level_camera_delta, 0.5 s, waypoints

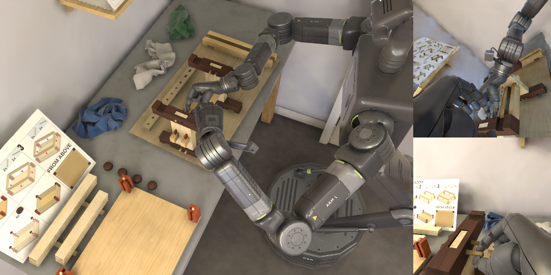R -85 1009 789, -51 69 -52, -83 -25 50, 0, tips 15 39 124, 16 57 125, 7 45 63, -10 43 56, -22 42 51. L -12 891 641, -13 90 42, -6 42 -91, 41, tips 15 -19 125, 21 -74 126, 5 -75 126, -13 -75 121, -27 -77 110. Base. Camera 1223, -3 83 55, 100 3 0

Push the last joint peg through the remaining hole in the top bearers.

R495500489499501500500t501508498i501492498m500500501r500500500l501499500 L500500500500500500499t500500500i500499500m500500500l500501500 B500500500
